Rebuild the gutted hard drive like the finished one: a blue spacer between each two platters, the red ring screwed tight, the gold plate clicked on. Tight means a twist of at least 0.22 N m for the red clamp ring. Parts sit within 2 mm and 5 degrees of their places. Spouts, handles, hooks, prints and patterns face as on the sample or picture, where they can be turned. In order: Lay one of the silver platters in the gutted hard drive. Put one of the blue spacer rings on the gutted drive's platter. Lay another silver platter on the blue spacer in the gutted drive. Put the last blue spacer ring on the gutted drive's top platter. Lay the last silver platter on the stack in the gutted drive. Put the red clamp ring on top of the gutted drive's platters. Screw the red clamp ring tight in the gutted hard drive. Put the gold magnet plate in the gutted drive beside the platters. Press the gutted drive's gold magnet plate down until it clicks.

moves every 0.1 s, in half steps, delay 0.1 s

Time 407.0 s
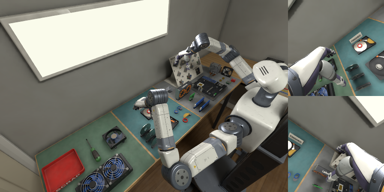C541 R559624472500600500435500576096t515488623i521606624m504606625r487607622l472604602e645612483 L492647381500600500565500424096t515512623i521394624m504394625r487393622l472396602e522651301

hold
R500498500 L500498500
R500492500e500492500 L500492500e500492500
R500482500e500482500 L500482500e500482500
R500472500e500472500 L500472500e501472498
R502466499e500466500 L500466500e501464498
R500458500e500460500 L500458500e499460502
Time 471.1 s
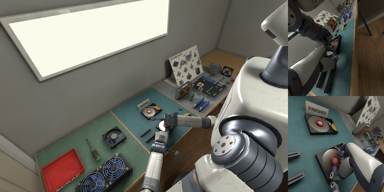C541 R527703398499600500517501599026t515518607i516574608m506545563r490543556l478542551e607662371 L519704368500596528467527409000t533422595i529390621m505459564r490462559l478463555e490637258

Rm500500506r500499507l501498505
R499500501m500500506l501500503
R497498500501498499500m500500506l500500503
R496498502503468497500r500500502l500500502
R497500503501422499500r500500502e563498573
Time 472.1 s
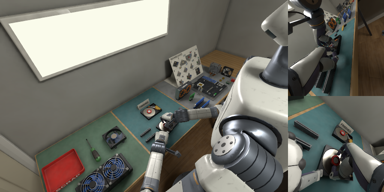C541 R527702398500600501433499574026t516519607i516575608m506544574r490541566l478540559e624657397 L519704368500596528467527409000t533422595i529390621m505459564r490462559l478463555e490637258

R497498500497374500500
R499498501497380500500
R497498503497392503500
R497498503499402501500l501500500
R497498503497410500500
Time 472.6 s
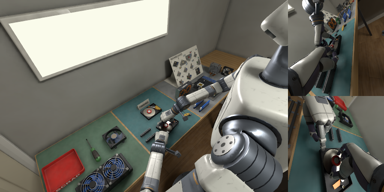C541 R526703398500600501403500477026t516519607i517575608m506544574r490540566l478539560e624636433 L519704368500596528467527409000t533422595i529390621m505459564r490462559l478463555e490637258

R496498504497414500500
R496498504497414500500
R496500502499408499500
R496500499499400499500
R497500497500390500500
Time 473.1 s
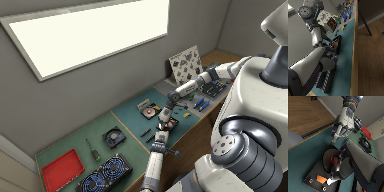C541 R526702398500600500446501416026t516519607i517575608m506544574r490540566l479539560e607623445 L519704368500596528467527409000t533422595i529390621m505459564r490462559l478463555e490637258

R497498497500382500500 Li500508502
R497498497500374500500e386496472
R497500497500372497500
R499500499501372499500t500505500i500495500 Li500509503
R501500499501370499500e401486459
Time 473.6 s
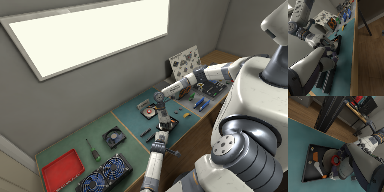C541 R526702398499600499544500410026t516519607i517575608m506544574r490540566l479539560e583623439 L519704368500596528467527409000t533422595i529390621m505459564r490462559l478463555e490637258

R500500500501398499500i501494500
R499500501501446499500i500499500
Rt500500499i501496498m500500499r500500499l500500499
R500504503t500504498i501492496m500500497r500500497l500500498
R499504501503526500500t500508497i502488495l501500497
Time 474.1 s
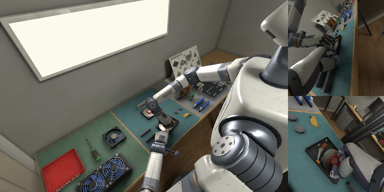C541 R526702397500600499591499459020t516523607i517571608m506544574r490540566l479539560e568621433 L518704368500596528467527409000t533422595i529390621m505459564r490462559l478463555e490637258

R497504503501574499500i502490496m500500497r500500497
R497504503500612500500t502510497i502488496m500500497r500500497l501501497e576512536
R499504504499628501500m500500497r500500497
R499504504499628501500m500500497r500500497l500500498 Li500510504
R499504504499628501500m500500497r500500497l500500498e613506532
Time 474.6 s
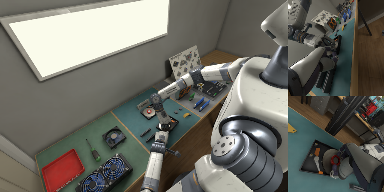C541 R526702397500600500548500412019t516523606i517570607m506544569r490540562l479540555e581623439 L519704368500596528468527409000t533422595i529390621m505459564r490462559l478463555e490637258

R499504504500624500500
R500504506499616501500m500500497r500501497l500501498 Li500509503
R500504503499608501500 Li500508503
R501504501499600501500m500500497l500501498e586518491
R500502500497594500500e591550462 Li500508502
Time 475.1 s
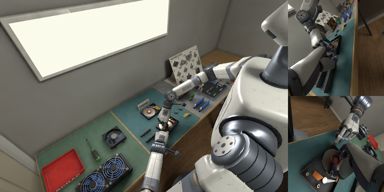C541 R526702398500600501450501414019t517523606i517570607m506544565r490540558l478540553e606624445 L518704368500596528468527409000t533422595i529390622m505459564r490462559l478463555e490637258

R500504500499592501500m500501498r500501499l500501499e589568441 Li500508502
R501504499499594501500
R501504499499594501500 Li499509503
R500504497500602500500i502488496r500502499
R499504499500614500500
